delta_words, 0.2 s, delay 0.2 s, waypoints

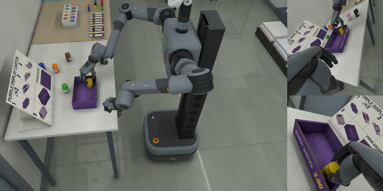R -334 1123 1091, -1 100 1, -80 0 -60, 28, tips 16 24 123, 25 68 125, 6 67 124, -13 42 57. L -140 1038 773, -2 100 1, 77 2 -63, 52, tips 16 -12 124, 27 -81 125, 6 -81 124, -13 -40 66. Base. Camera 1989, 1 76 65, 100 -2 0

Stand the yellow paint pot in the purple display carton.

R up 11 tipaway 0 open 4t500498500i500503500m500503500r500500500 L left 1 open 1t500500500i500500500r500500500 B500500500
